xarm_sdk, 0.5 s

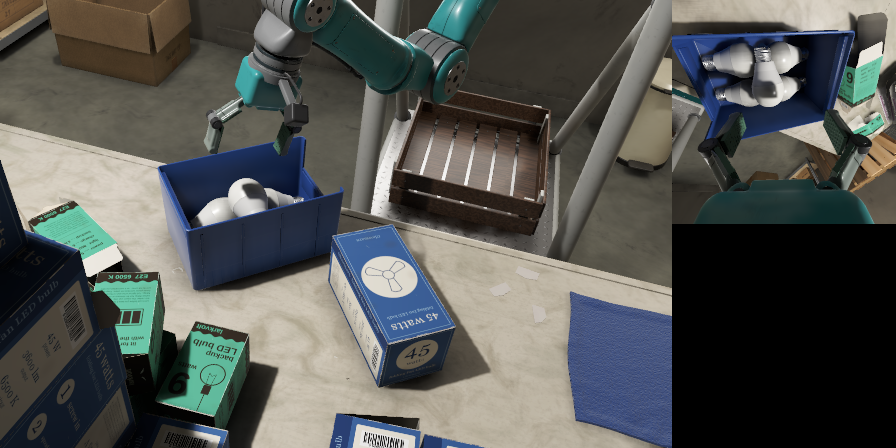R 895 -342 169, 16 -24 -96, 65 -70 29, 96. Camera 1585 -58 713, -73 -15 -67, -27 96 8
arm.set_servo_cartesian([895.1, -341.9, 169.0, 163.1, 2.6, 42.3])
arm.set_gripper_position(848)

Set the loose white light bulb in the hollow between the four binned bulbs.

arm.set_servo_cartesian([895.7, -341.5, 172.1, 162.9, 2.9, 42.2])
